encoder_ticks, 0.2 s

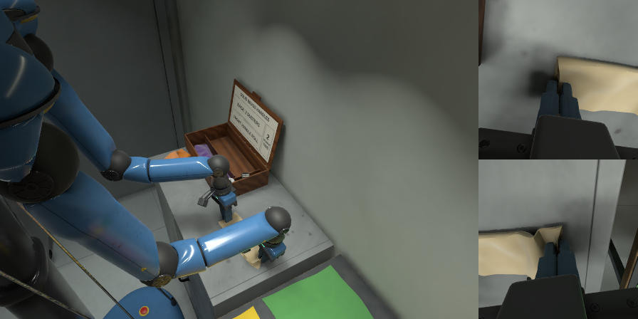R joints 5 12 81 9 -95 -10, 505 -215 20, -2 16 -99, 10 -98 -16, 6. L joints -26 13 80 8 -87 32, 477 -15 21, 3 -17 -99, 10 -98 17, 6. Torso joints 844. Base. Camera 171 -632 880, 38 66 -65, 87 -50 0
2101,2183,2972,2151,971,1934,6,1749,2196,2955,2139,1058,2411,6,844,0,0,2048

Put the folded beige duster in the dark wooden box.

2100,2182,2992,2151,953,1937,1,1749,2195,2972,2138,1040,2414,7,844,0,0,2048
